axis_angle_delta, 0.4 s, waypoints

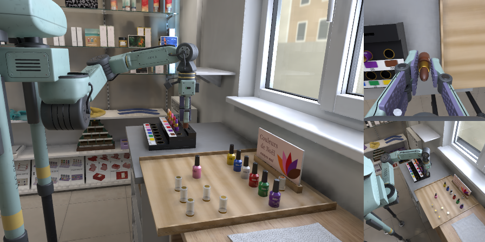R 619 180 153, 0 0 -100, -7 -100 0, 19. Base. Camera 390 -801 402, 21 95 -25, 98 -21 2

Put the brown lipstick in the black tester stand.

position: -0.7 8.1 -2.4; rotation: 0.01 0.00 1.00 4.3; gripper: 1.4
